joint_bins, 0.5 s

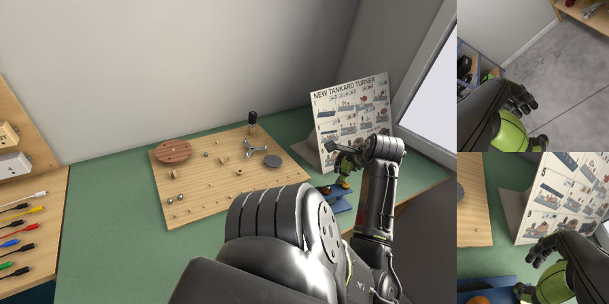R joints -34 14 109 106 38 -87 -3, -116 -666 84, 1 -1 -100, 9 -100 1, 33, tips 22 22 125, 24 70 125, 7 69 125, -10 41 61, -22 40 55. L joints -47 58 92 132 68 -109 41, 222 533 284, 1 0 -100, -71 -71 -1, 41, tips 15 -19 124, 21 -75 125, 4 -75 125, -13 -75 121, -28 -76 109. Torso joints 466. Base. Head -70 40. Camera 48 -79 595, 26 -72 -64, -94 -34 0

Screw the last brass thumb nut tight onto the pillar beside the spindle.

126 122 138 128 134 126 119 69 124 127 128 128 128 128 128 128 128 128 128 128 128 128 128 128 129 128 127 128 128 128 107 128 128 128 128 128 128 128 128 128 128 128 128 128 128 128 127 128 128 128 128 128
